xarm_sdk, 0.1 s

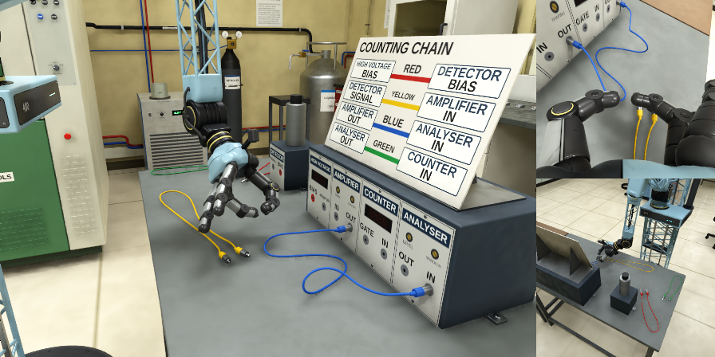R 617 -205 82, 31 -72 -62, -86 -50 14, 17, tips 0 -21 158, 30 124 157, 0 19 160, -30 124 157. Camera 442 -917 418, 24 91 -33, 97 -26 0
arm.set_servo_cartesian([616.9, -205.3, 81.6, 167.1, -50.2, -49.9])
arm.set_gripper_position(93)
arm.move_thumb(0.0, -21.3, 157.8)
arm.move_index(30.3, 124.4, 156.9)
arm.move_middle(0.0, 18.6, 160.3)
arm.move_ring(-30.3, 124.4, 157.0)

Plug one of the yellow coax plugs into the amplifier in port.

arm.set_servo_cartesian([594.6, -196.3, 71.4, 166.8, -49.7, -59.6])
arm.set_gripper_position(94)
arm.move_thumb(0.0, -21.9, 157.7)
arm.move_middle(0.0, 18.6, 160.4)
arm.move_ring(-30.3, 123.9, 157.5)
